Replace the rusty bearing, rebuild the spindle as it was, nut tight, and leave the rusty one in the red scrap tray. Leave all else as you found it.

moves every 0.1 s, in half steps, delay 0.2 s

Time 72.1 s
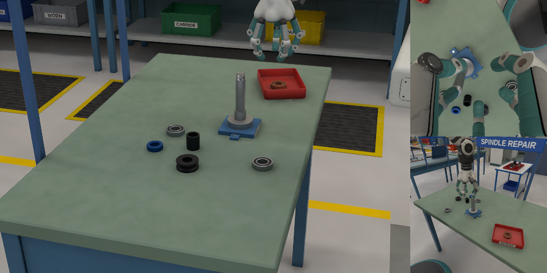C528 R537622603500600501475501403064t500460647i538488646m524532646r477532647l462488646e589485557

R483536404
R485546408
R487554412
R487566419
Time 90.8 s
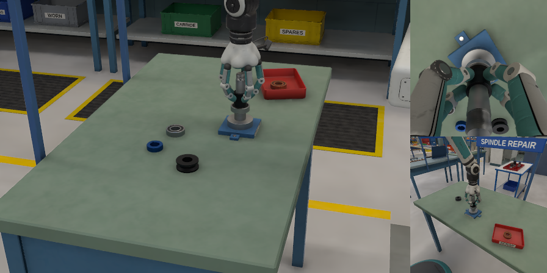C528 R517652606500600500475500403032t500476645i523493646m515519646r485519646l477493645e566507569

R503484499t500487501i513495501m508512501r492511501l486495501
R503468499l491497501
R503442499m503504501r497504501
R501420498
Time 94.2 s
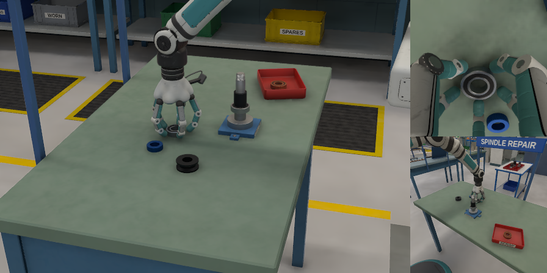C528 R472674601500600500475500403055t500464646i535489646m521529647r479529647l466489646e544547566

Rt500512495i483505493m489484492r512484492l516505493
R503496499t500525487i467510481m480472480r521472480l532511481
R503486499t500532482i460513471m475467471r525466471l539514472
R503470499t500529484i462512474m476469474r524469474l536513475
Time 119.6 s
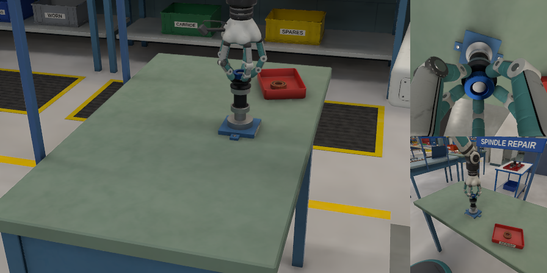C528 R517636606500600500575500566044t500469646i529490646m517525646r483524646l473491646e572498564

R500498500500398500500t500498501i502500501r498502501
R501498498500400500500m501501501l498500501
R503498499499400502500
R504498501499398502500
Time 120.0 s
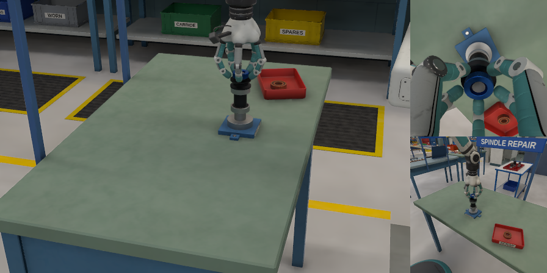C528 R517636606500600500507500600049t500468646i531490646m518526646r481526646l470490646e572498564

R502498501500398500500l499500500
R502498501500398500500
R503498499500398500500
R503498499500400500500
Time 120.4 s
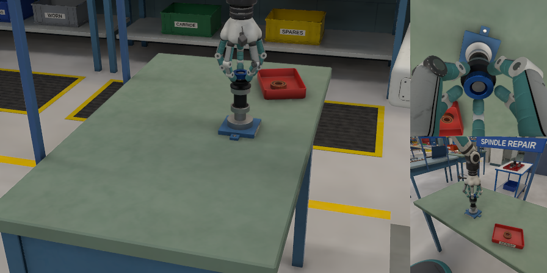C528 R517636606500600500443500582050t500467647i532490647m519527647r480527647l469490647e573498564

R501498498500400500500
R503498499500398500500
R503498499500398500500
R503498499500398500500
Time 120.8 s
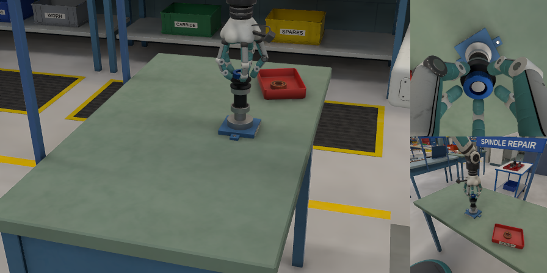C528 R517635606500600500400500508050t500467647i532490647m519527647r480527647l468490647e573498564

R502498501502398501500
R502498501502398501500
R503498499500400500500
R503498499500400500500
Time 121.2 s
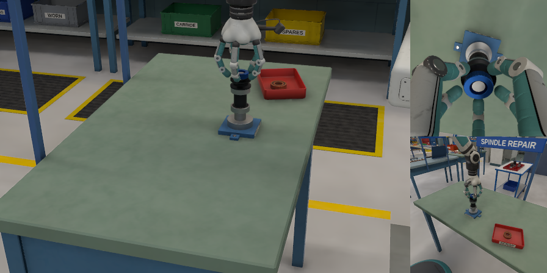C528 R517635606500600500418500443050t500467647i532490647m519527647r480527647l468490647e573498564

R503498499500398500500
R503496499500398500500t500502500i498501500m499498500r501498500l502501500
R501496498500398500500t500506500i495502500m497496500r503496500l505502500
R503498499500402500500m497495500
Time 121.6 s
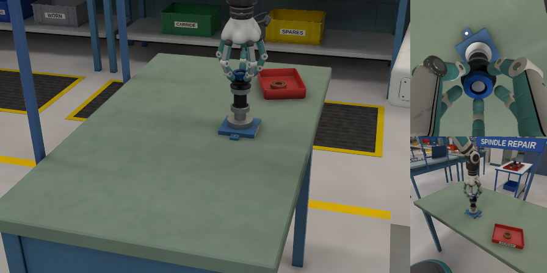C528 R517635606500600500491500400050t500467647i532490647m519527647r480527647l468490647e573498564

R503498499500418500500t500506500i495501500m497495500r504496500l505501500
R502498501500440500500t500501499i498500499m499499499r501499499l502500499
R503498499500468500500t500505498i493502497m496494497r505494497l507502497
R503500499500490500500t500511494i485505492m491487492r509488492l515506492
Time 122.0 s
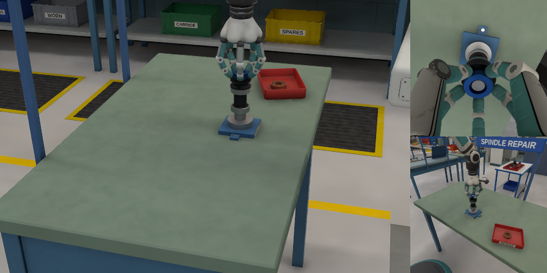C528 R517635606500600500556500417039t500472647i527491647m516522647r484523647l473491647e573498564

Rt500516492i479507489m488481488r513483489l521508489
Ri481506490r512484490
R503496499500504500500m489483490l519507490
R503496499500524500500
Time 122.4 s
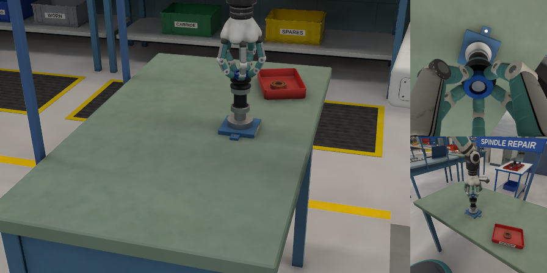C528 R517635606500600500563500422035t500474646i524492645m515521645r485521645l475492645e573498564

R503496499500548500500
R503496499500574500500
R503496499500592500500
R503496499502600501500
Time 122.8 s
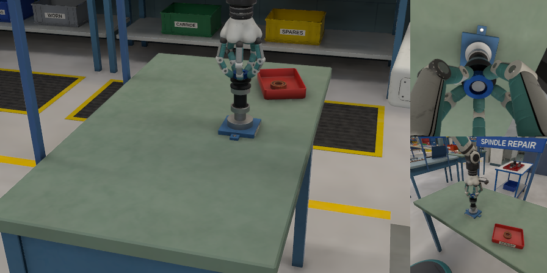C528 R517635606500600500540500409035t500474646i524491645m515521645r486521645l475493645e573498564

R503498499502602501500
R503498499500602500500
R503496499500602500500i482508490m489483490r510484491l520505490
R503498499500602500500
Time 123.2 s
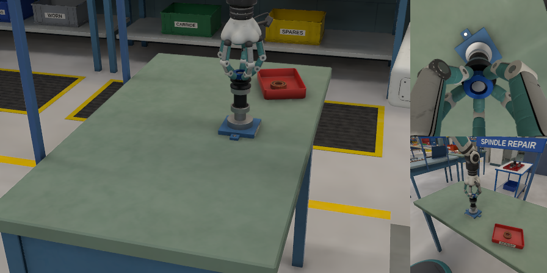C528 R517635606500600501466501406035t500474646i524491645m515521645r486521645l475493645e573498564

R503498499499602502500
R503498499499604502500
R503498499500604500500
R503498499500602500500
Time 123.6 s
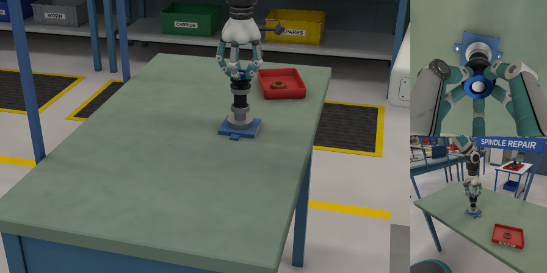C528 R517636606500600500414500449035t500474646i524492645m515521645r485521645l475492645e573498564

R503498499500602500500
R503498499500602500500
R503498499500602500500
R503498499500602500500
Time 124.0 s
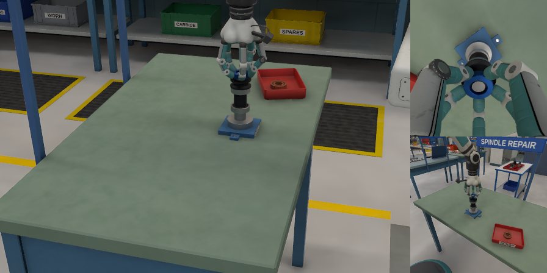C528 R517636606500600500403500525035t500474646i524492645m515521645r485521645l475492645e573498564

R503498499500602500500
R503498499500602500500
R503498499500602500500
R503498499500602500500m490482490r509483491
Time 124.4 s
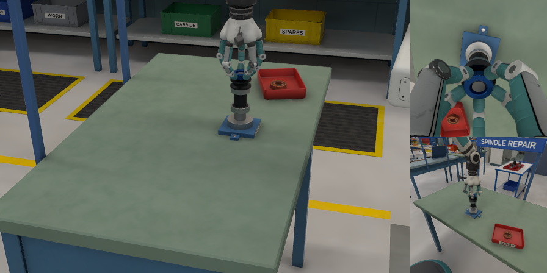C528 R517636606500600500458500591035t500474646i524492645m515521645r485521645l475492645e573498564

R503498499499602502500
R503498499500602500500
R503498499500602500500
R503498499500602500500
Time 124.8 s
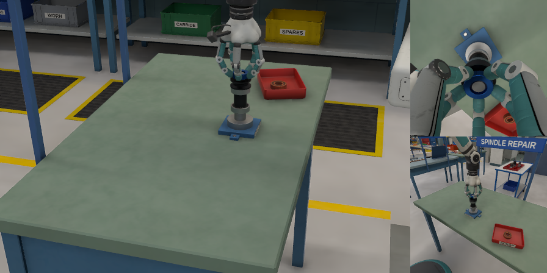C528 R517636606500600499534501594035t500474646i524492645m515521645r485521645l475492645e573498565

R503498499500600500500t500511495i486506493m492486493r507488494l515504493
R503498499500582500500t500504498i495502498m497495498r503496498l505502498
R503498499500560500500t500499500i501500500m500501500r500501500l499500500
R503500499500532500500
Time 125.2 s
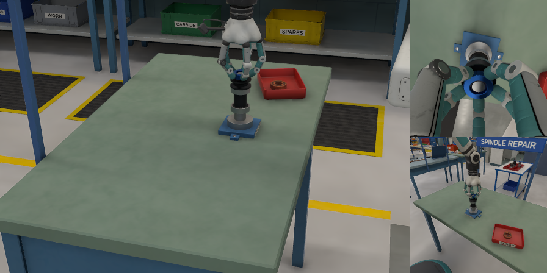C528 R517636606500600500589500545035t500474646i524492645m515521646r485521645l475492646e573498565

R501500498500504500500m500501500r499500500
R501500498500474500500t500499500i501500500m500501500r499500500l500499500
R503500499500450500500t500497500i502500500m502502500r498502500l497499500
R503498499500426500500t500496500i503499500m503502500r497503500l496499500
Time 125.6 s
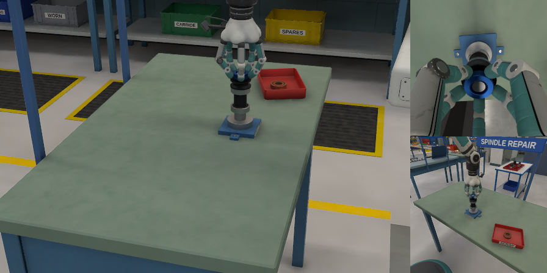C528 R517636606500600500595500530039t500472646i526491646m516523646r485522646l473492646e573498564

R503498499500406500500r498502500l497499500
R502498501499400502500t500499500m501501500
R502498501499400502500t500499500i501499500m501501500r499501500
R503498499500398500500t500499500i502499500m501502500r499502500l499499500
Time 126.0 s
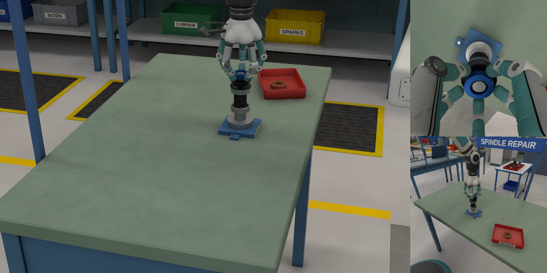C528 R517636606501600500568500573045t500469646i529491646m518525646r482524646l470491646e572498564

R503498499502398501500i502499501r499502501l498499501
R501498498500398500500t500499501
R503496499500398500500r499501501
R502498501500400500500
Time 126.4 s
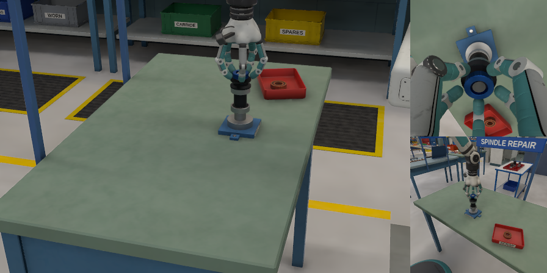C528 R517636606500600500488500599049t500468646i531490646m519526646r481526646l469490646e573498564

R502498501500400500500
R501498498500398500500
R501498498500398500500
R503498499500398500500
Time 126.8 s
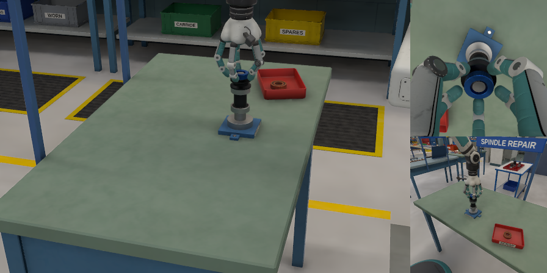C528 R517636606500600500428500569050t500467647i532489647m520527646r480527647l468490647e573498564

R503498499500398500500
R503498499500400500500
R502498501500400500500
R502498501500398500500
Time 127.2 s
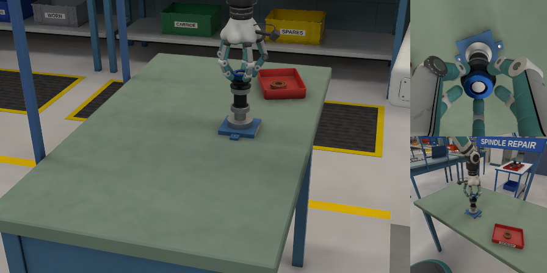C528 R517636606500600500401500488050t500467647i532489647m520527646r480527647l468490647e573498564

R503498499500398500500
R503498499500398500500
R503498499500398500500
R503498499500398500500
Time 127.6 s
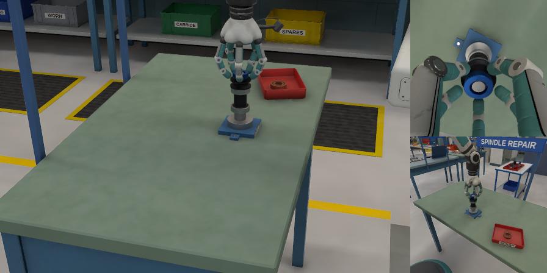C528 R517636606500600500438500422050t500467647i532489647m520527646r480527647l468490647e573498564

R501498498500400500500t500503500i498501500r501498500l502501500
R501498498500400500500t500506500i495502500m498497501r503496500l505502500
R503498499500402500500r503496500
R503498499499418502500t500505500i495502500m497497501r503496500l505502500
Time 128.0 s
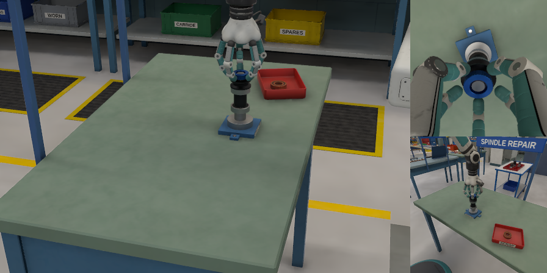C528 R517635606500600500511500401049t500468647i531490647m520527646r481526647l469490647e573498564

R502498501499438502500t500501500i496501500m496495500r503496500l504501500
R503498499500466500500t500504498i497501498m497497498r502497498l503501498
Rt500509496i489503495m493491495r507491495l511504495
Rt500514493i482505490m490486491r512485490l518507490
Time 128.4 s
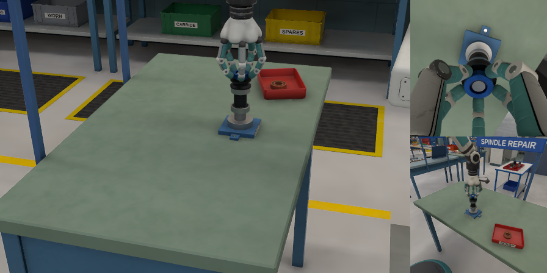C528 R517635606500600500560500420040t500472647i527492647m517523647r483522647l474491647e573498564

Rt500516492i479506489m489484490r513484489l520508489
Rr512483489
R503496499i479505489
R503496499500512500500
R503496499500536500500l519508489
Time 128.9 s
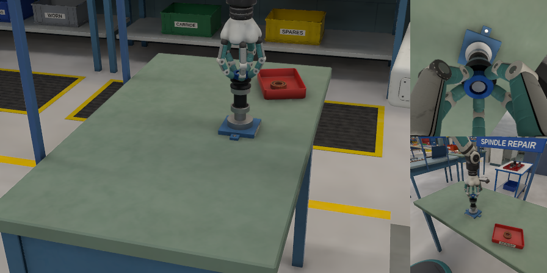C528 R517636606500600500563500422035t500474646i525493646m515521645r485521646l476491646e573498564

R503496499500562500500
R503496499502584501500
R503496499500598500500
R503496499500602500500
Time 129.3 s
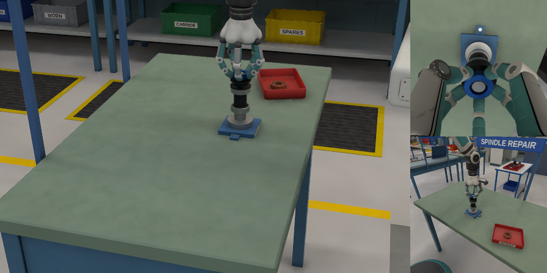C528 R517636606500600500532500405035t500474646i525492646m515521645r485521646l476492646e573498564

R503496499500602500500
R503496499500602500500
R503498499500602500500
R503498499500602500500
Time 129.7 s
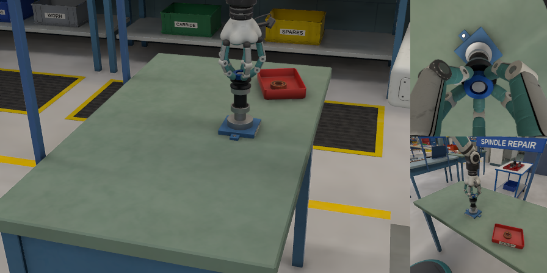C528 R517636606500600500457500410035t500474646i525492646m515521645r485521646l476492646e573498564

R503496499500602500500
R503498499500602500500
R503498499500602500500i479504489r510482490
R503498499500602500500
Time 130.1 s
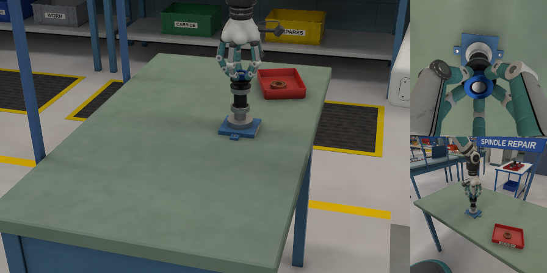C528 R517636606500600500409500458035t500475646i525492646m515521645r486521646l476492645e572498564

R503498499500602500500
R503498499500602500500
R503498499500602500500
R503498499500602500500
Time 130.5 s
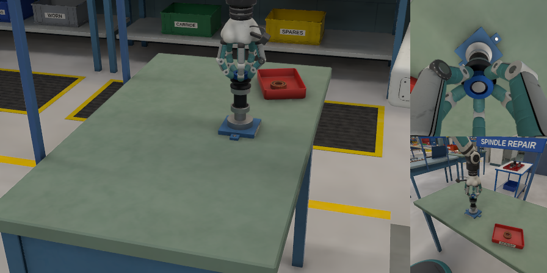C528 R517636606500600500410501543035t500475646i525492646m515521645r485521646l476492645e572498565

R503498499500602500500
R503498499500602500500m488486491r509481489
R503498499500604500500
R503498499500604500500
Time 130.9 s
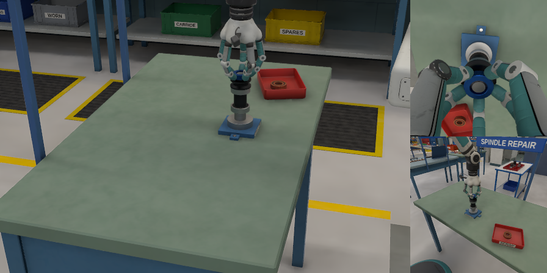C528 R517636606500600500467501594035t500474646i525492646m515520645r485521646l476492645e572498565

R503498499500602500500
R503498499500602500500
R503498499500602500500
R503498499500602500500
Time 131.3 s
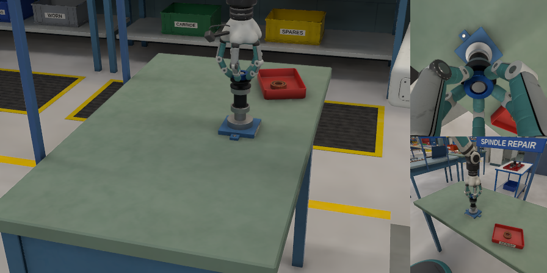C528 R517636606500600499544500590035t500474646i525492646m515521645r485521646l476492645e572498565

R503498499500592500500t500508496i489502495m494493496r505490495l510504495
R503498499500572500500t500501500i499500500m500499500r501500500l501500500
R503498499500546500500t500499500i501500500m500501500r500501500l499500500
Rm500501500r499500500
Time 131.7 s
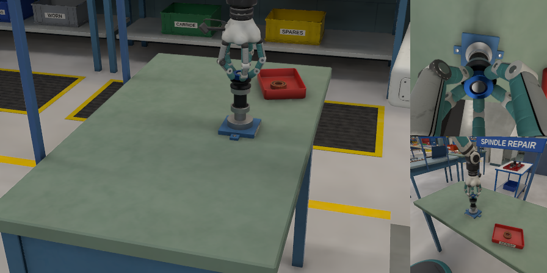C528 R517636606500600500592500539036t500474646i525492646m515521645r485521646l475492646e573498565

R503500499500488500500t500499500m500501500r499500500
R503500499500462500500i501500500r499500500l499500500
R501498498500438500500t500495500i504498500m503504500r497504500l496499500
R501498498500414500500t500494499i505497500m504505500l494499500
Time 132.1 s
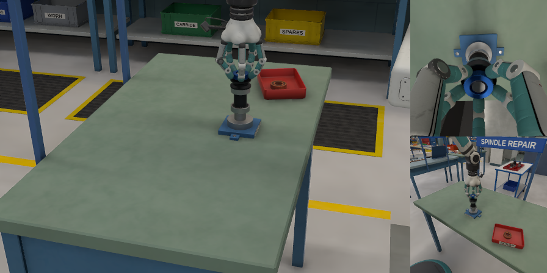C528 R517636606500600500594500534039t500472647i527492646m516522646r484522646l474491646e573498565

R502498501500402500500i504498500m504505500l495499500
R502498501500400500500t500498500m502502500
R503498499500398500500
R503498499500398500500
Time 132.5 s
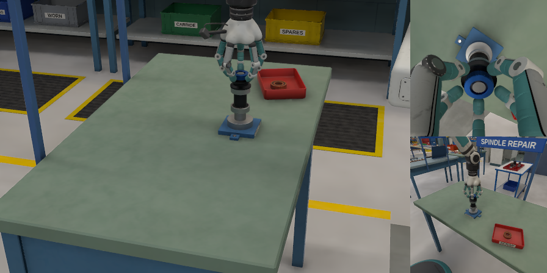C528 R517636606500600500553500585050t500466646i532490646m520527646r481526646l469490646e572498565

R503498499500398500500r499501500
R500498500499398502500
R500498500499400502500
R503498499500400500500
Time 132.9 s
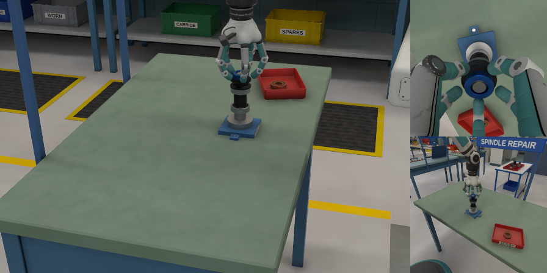C528 R517636606500600500478500598051t500466646i532490646m520527646r481527646l468490646e572498564

R503498499500398500500
R503498499500398500500
R503498499500398500500
R503498499500398500500
